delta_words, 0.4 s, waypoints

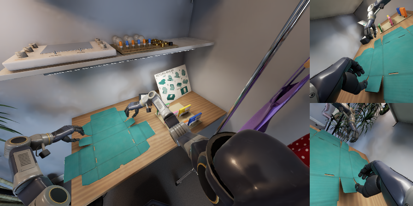R -180 575 538, -33 94 -2, -94 -33 -6, 21, tips 18 31 124, 21 67 125, 4 67 125, -12 68 122, -28 70 109. L -470 575 358, 17 94 29, -47 33 -82, 20, tips 18 -32 124, 21 -67 125, 4 -68 126, -12 -68 122, -28 -70 109. Base. Camera 651, 0 64 77, 100 0 0

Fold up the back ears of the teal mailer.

R left 7 down 43 near 5 tipaway 0 open 5t497495501i500500500m500499500r500500500l500501500 L right 5 down 44 away 4 tipaway 0 open 6t497506501i500500500r500500500l500500500 B500500500
